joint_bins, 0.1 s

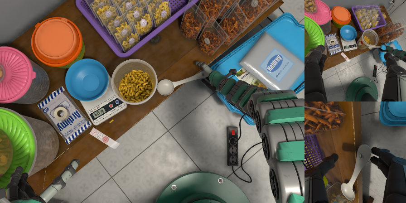R joints -22 36 20 17 132 15 20, 697 -240 15, 62 18 -77, -74 -21 -64, 73, tips 0 -47 146, 12 43 147, -12 43 147. L joints 28 9 24 34 -2 0 31, 565 312 497, 56 -33 -76, -18 -94 28, 126, tips 0 75 145, 12 -74 147, -12 -74 147. Camera 558 45 1117, 10 -3 -99, -39 -92 0

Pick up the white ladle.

128 128 128 128 128 128 128 133 128 133 127 128 119 128 128 119 128 128 128 128 128 128 128 128 255 128 128 128 128 128 128 128 128 128
